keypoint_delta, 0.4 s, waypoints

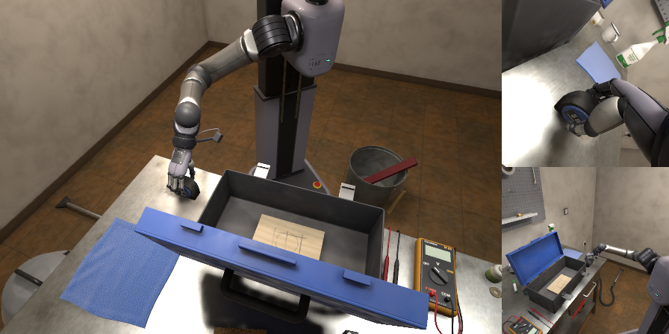R -204 651 507, 0 100 0, -35 0 -94, 43, tips 13 11 105, 17 67 105, 3 67 105, -10 68 102. Camera 693, -2 75 66, 100 3 0

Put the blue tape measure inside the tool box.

R500500500497500490504500509t500506500i500499500m500492500r500492500
